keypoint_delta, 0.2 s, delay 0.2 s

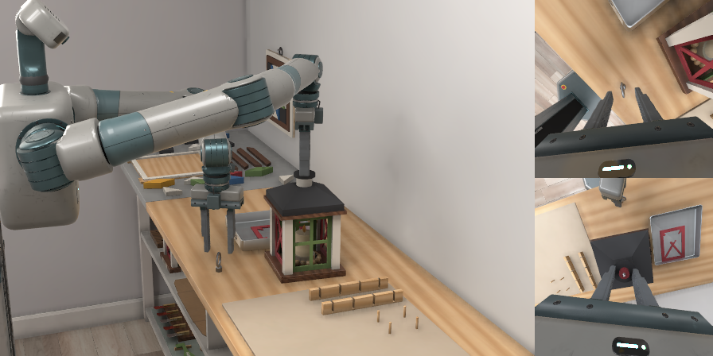R 92 642 2021, 0 100 -1, 8 1 100, 39. L -132 848 1993, 0 100 0, 98 0 -20, 52. Base. Camera 918, 0 31 95, 100 1 0

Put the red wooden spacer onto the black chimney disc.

R500500500501500501501500501 L499536503499500495501500504 B500500500
